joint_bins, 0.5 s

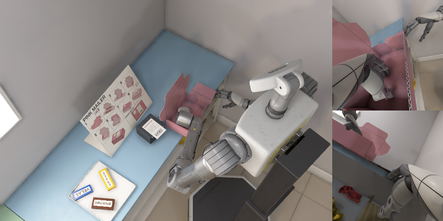R joints 3 39 -61 65 54 51 -5, 476 -321 723, 67 35 -65, 63 19 75, 93, tips 10 -4 134, 25 105 136, 7 106 136, -11 105 132. L joints 16 14 -56 94 10 -54 18, 495 -31 798, 0 0 -100, -71 71 0, 44, tips 14 -21 134, 25 -81 135, 7 -83 135, -12 -84 131. Torso joints 891. Base. Camera -158 733 2527, 38 -36 -85, -68 -74 1

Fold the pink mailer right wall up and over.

155 154 95 133 91 145 178 142 130 140 128 128 114 128 128 114 128 128 115 128 128 128 128 128 128 128 128 118 128 128 128 128 128 128 128 128 128 128 128 128 128 128 128 128
